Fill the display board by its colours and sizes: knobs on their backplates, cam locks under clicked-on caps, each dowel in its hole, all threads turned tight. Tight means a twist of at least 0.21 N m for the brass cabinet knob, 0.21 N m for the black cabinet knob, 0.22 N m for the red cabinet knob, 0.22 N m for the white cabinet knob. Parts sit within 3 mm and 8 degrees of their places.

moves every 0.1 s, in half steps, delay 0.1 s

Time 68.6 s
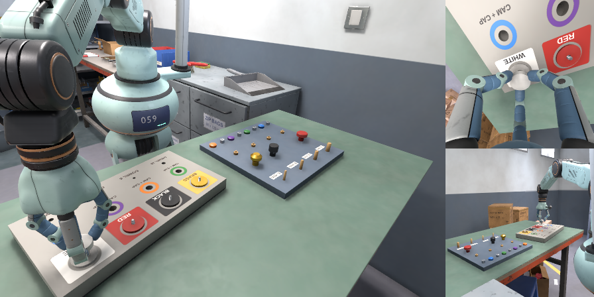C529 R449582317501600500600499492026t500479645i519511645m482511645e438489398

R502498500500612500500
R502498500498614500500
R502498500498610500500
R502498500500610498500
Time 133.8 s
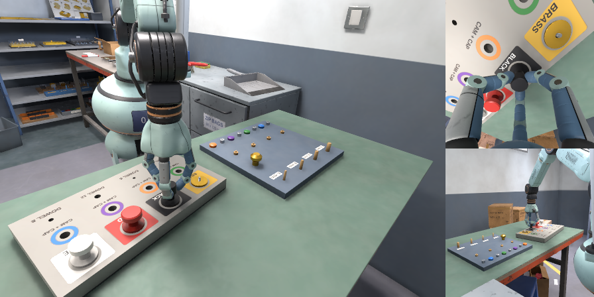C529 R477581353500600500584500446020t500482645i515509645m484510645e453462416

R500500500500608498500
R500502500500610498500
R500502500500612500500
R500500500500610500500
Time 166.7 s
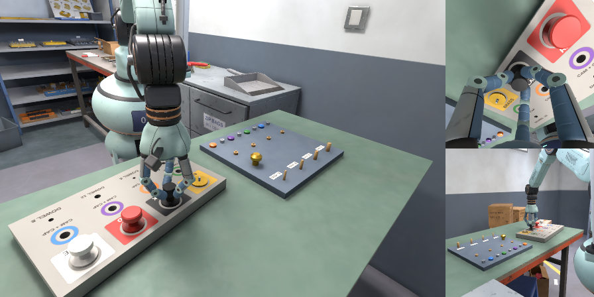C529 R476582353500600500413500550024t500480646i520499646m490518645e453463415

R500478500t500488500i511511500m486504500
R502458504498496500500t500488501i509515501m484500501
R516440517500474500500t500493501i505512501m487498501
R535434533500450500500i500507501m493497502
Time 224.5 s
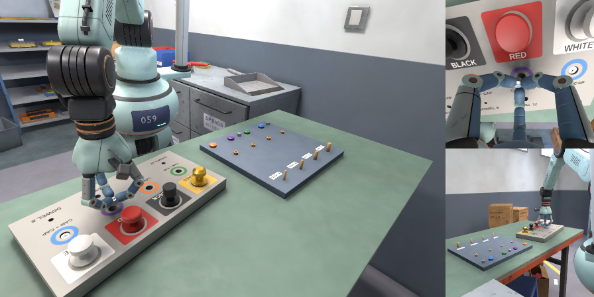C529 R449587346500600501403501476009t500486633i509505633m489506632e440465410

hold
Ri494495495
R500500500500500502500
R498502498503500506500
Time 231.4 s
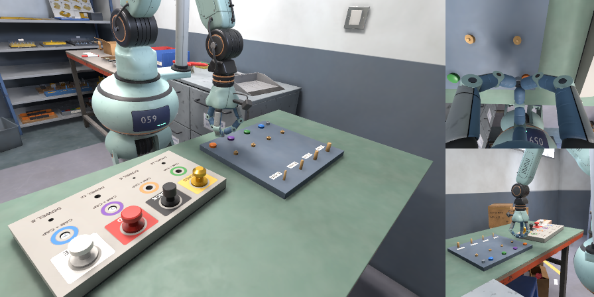C529 R500582419500600500404501474009t500485633i509505632m489506632e468443446

R438500411
R438500413
R440500413
R440500415
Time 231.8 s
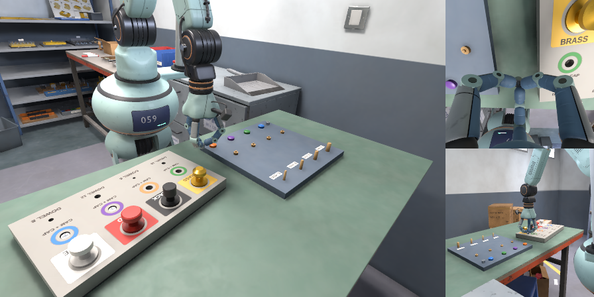C529 R487582400501600500403501474009t500485633i509505632m489506632e460445437

R440500413
R440502411
R438506413
R440510417
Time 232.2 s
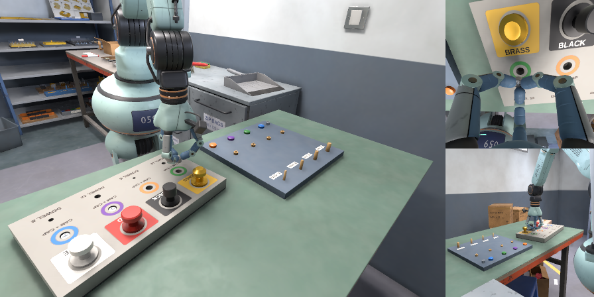C529 R475582383501600501404501474009t500485633i509505632m489506632e454449428

R445514421
R459518439
R475520462
R488512483
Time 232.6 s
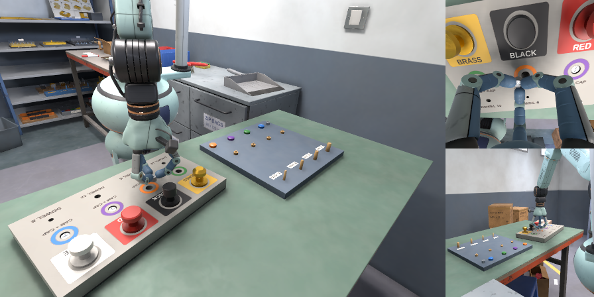C529 R463586365501600501403501474009t500485633i509505632m490506632e448455419

hold
hold
hold
R498504498
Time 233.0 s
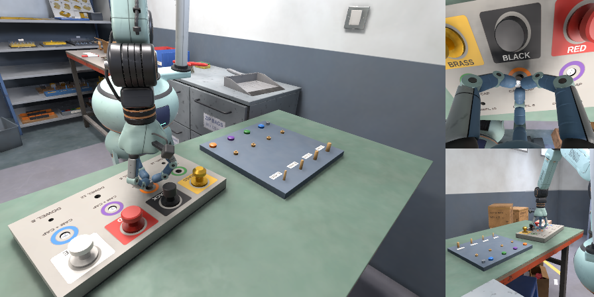C529 R462587364501600500403501474009t500485633i509505632m490506632e448457418

R496506498
R496506498
R498506500
R500508500
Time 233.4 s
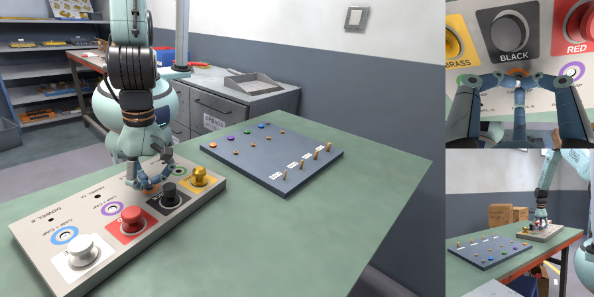C529 R462588364500600500404500474009t500485633i509505632m490506632e448458417

R502508500
R502508500
R500508500
R500506500
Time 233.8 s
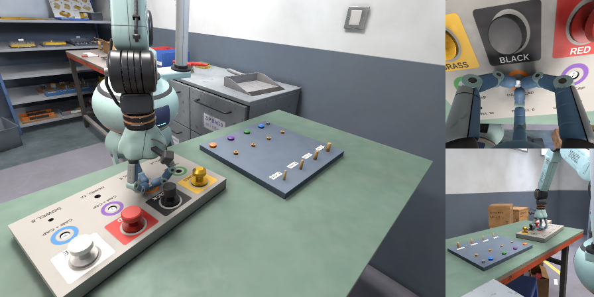C529 R462590364500600500404500474009t500485633i509505632m490506632e448459416

hold
Rt500509494m509494493
hold
Rt500507496i493495495m507495495
Rt500502498i498498498m503498498
R500502500t500499500i501500500m499501500
Rt500496500i503502500m497502500
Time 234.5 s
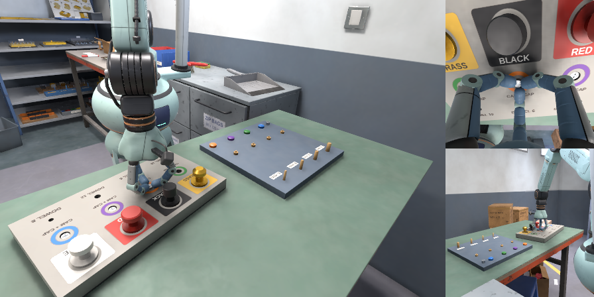C529 R462590364500600500403500474009t500485633i509505632m490506632e448459416

R500500502t500494500i505503500m495503500
R509490513t500490500i512508500m489506500
R523480528500498500500
R541476551500494500500
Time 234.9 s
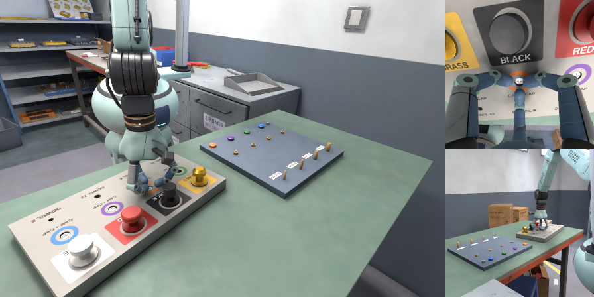C529 R463590365500600500403500474021t500478633i515508632m484509632e448458417

R556480569500490500500
R563482579500488500500
R565486583502488500500i501500500
R565490583502488500500
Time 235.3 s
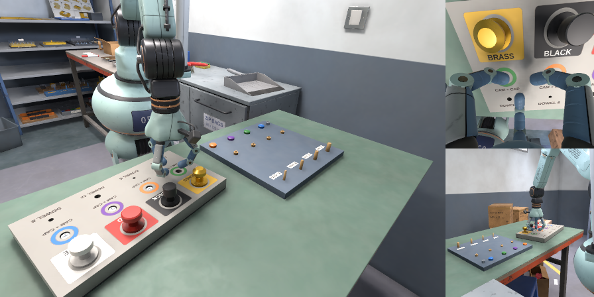C529 R472586376500600499405500469035t500474633i522513632m478512632e454451425

R565492583500488500500
R566494585500488500500
R566496585502488500500
R565498583502488500500
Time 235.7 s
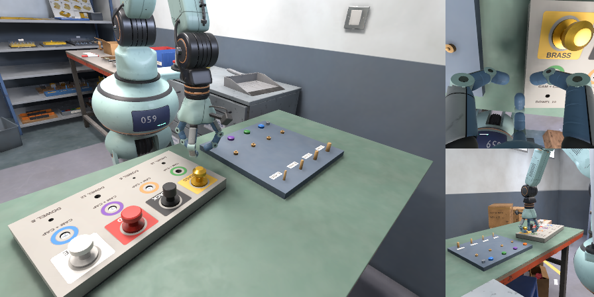C529 R488583397500600499409499459036t500474633i522513632m478513632e461447435

R565498583502488500500
R568498584502488498500
R568498584502488498500
R568500584500488500500
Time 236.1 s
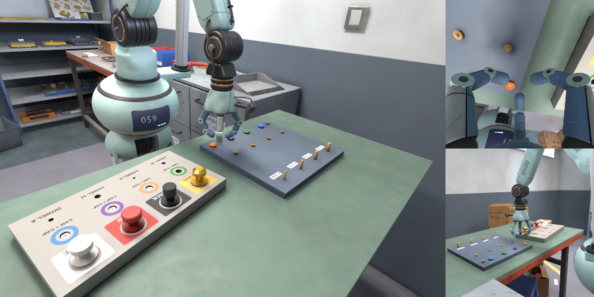C529 R502583416500600500413500451036t500474633i522513632m478513632e468445444

R566502585500488500500
R565500583502488498500
R568500584502486498500
R568502584502488500500
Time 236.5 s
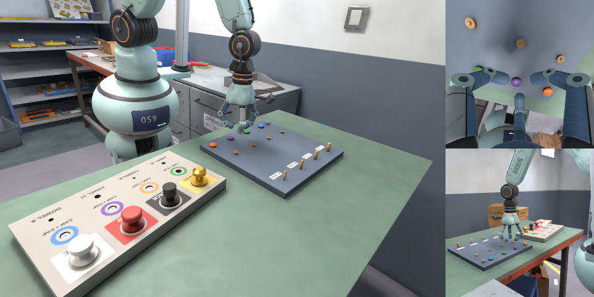C529 R517583434500600499418499443036t500474633i522513632m478513632e476445453

R566504585502488500500
R565506583502488498500
R565508583502488498500
R563512581500488500500
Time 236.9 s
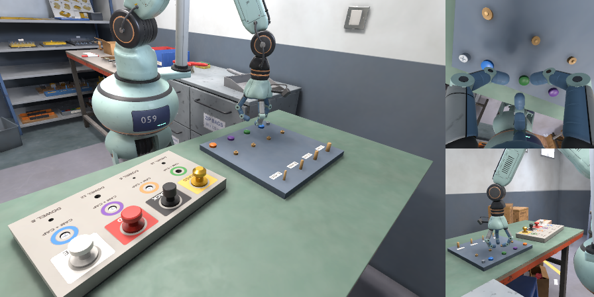C529 R532583453500600500424500435036t500474633i522513632m478513632e484448462

R559518575500488500500
R545522556502490498500
R529522538502490498500
R514512517
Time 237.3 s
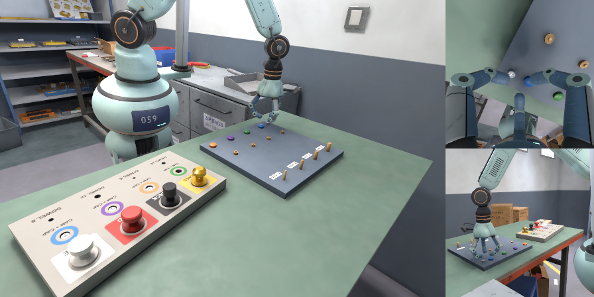C529 R544587469500600499430499428036t500474633i522513632m478513632e493454470

R502504504
hold
hold
R500508498t500506500i496498500m504498500
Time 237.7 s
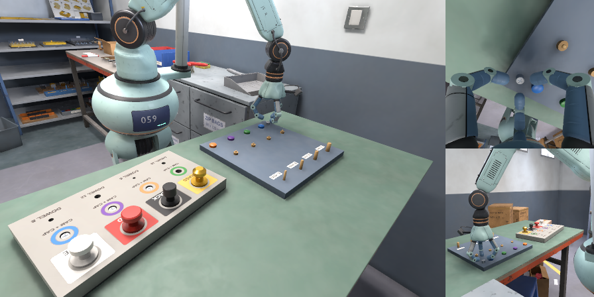C529 R546589471500600500432500427036t500474633i522513632m478513632e494456471

R498514498
R500514500i496498500m504498500
R500510500t500503500i496497500m504498500
R500506500t500503500i496497500m504498500
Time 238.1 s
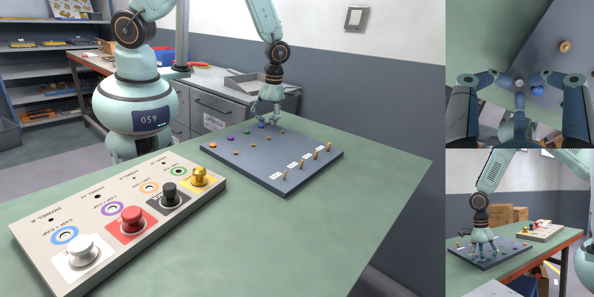C529 R546591471500600500432500427027t500479633i519511632m481511632e495457471

Rt500503500i496498500m504498500
Rt500504500i496498500m504498500
Rt500504500i496498500m504498500
Rt500504500i496498500m504497500
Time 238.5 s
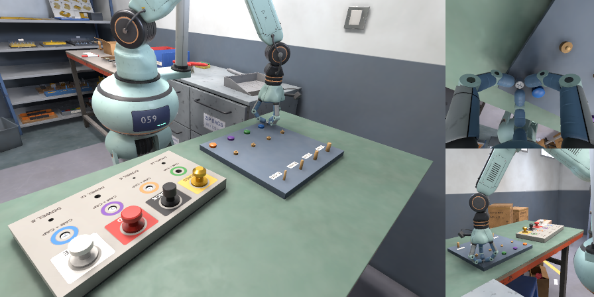C529 R546592471500600500432500427017t500483633i514508633m486508632e496457471

Rt500504500i496497500m504497500
Rt500505500i496497500m504497500
Rt500501499i498499499m502499499
R500496500t500503497i495497496m505497496
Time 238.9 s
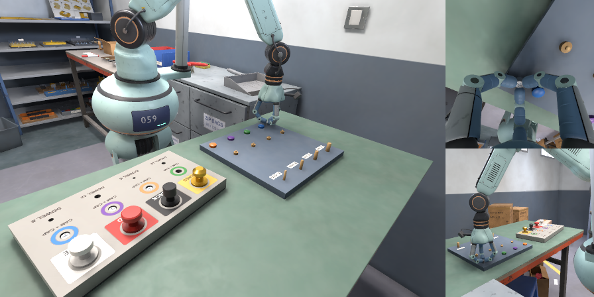C529 R546592471500600500432500427010t500487634i511506633m489506633e496457471

R498490500
R496474496t500505497i494497496m506497496
R491462487i494496496m507496496
R468466461t500506497i493496495m507496495
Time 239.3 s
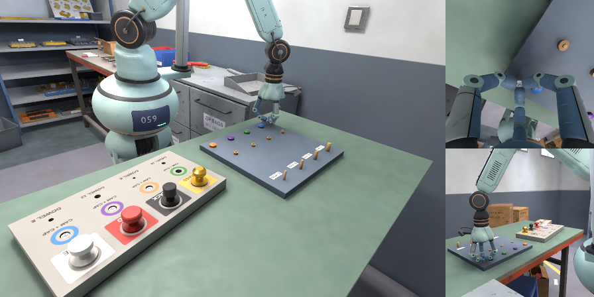C529 R545589471500600500432500427009t500487633i511506633m490506633e494455471

R448476432t500506496i492495494m508495494
R435482417
R432486414
R432492412
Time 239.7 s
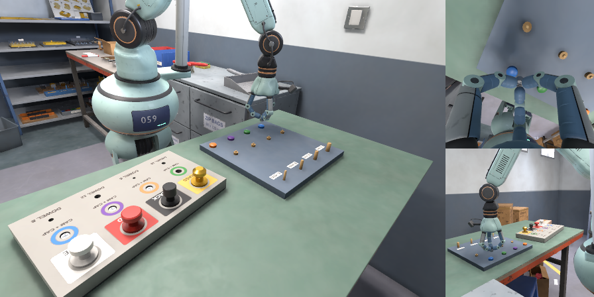C529 R535583458501600500432501427009t500487633i511506633m490506633e485448465

R432494414t500507495i490494493m510495493
R430496412498500502500t500506496i491495494m509495494
R432498414t500507495m509495493
R432498412t500508495i490494493m510494492
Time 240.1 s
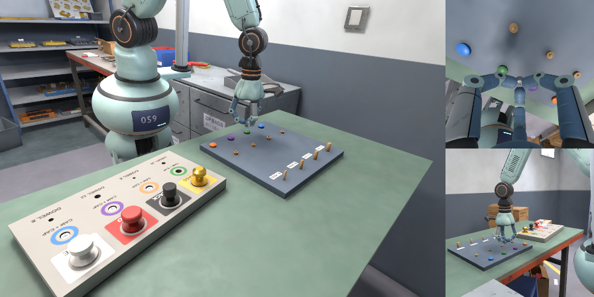C529 R520581439501600500432501427009t500487633i511506633m490506633e477445455

R432498414i489494491m511493491
R432500414t500506496i492495494m509495494
R432500414t500507495i490494493m510494493
R432500414t500508494i489494492m511494491
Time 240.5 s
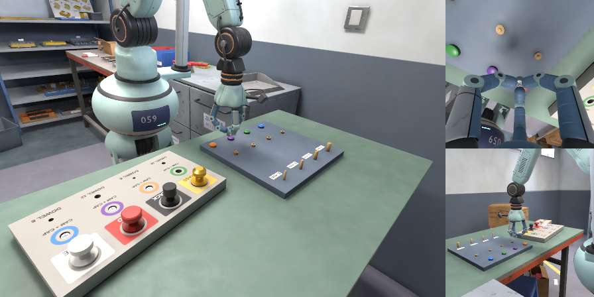C529 R505581420501600500432501427009t500487633i511506633m490506633e469444446

R432500414t500509494i488493491m512493491
R432504414
R432508414t500508495i490494493m510494492
R434512415t500508494i489494492m511493491
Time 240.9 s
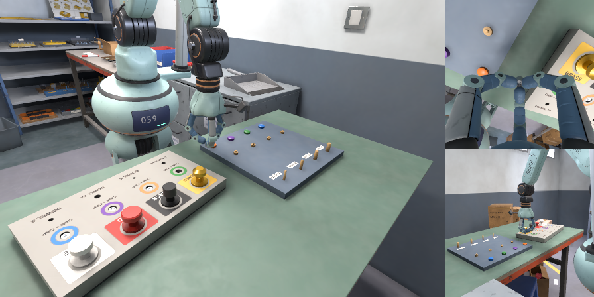C529 R491581401501600500432501427009t500487633i511506633m490506633e461445437

R437516421t500509494i488493491m512493490
R453524440
R470524460t500508494i490494492m511494491
R486514481t500507495i491494493m510494492
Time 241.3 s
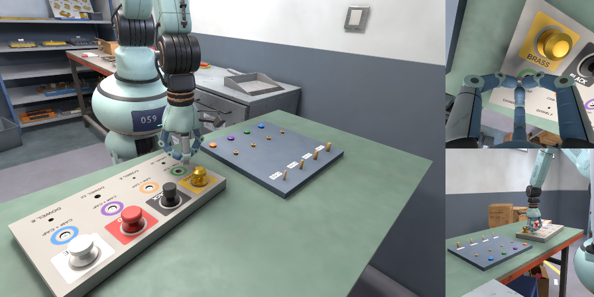C529 R478585384501600501432501427009t500487633i511506633m490506633e456450428

R496504496t500506496i492495494m509495493
hold
hold
R500502500
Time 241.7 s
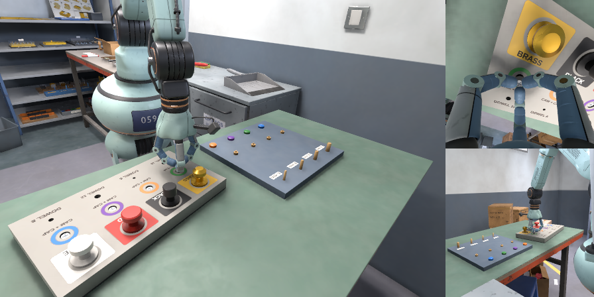C529 R476587382500600500432500427009t500487633i511506633m490506633e455452426

R498504500
R498508500
R500512500
R502512500
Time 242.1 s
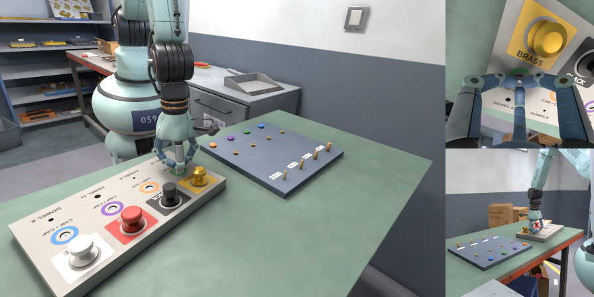C529 R476588382500600500432500427009t500487633i511506633m490506633e455452425

R500510500
R500506500
hold
R500500500
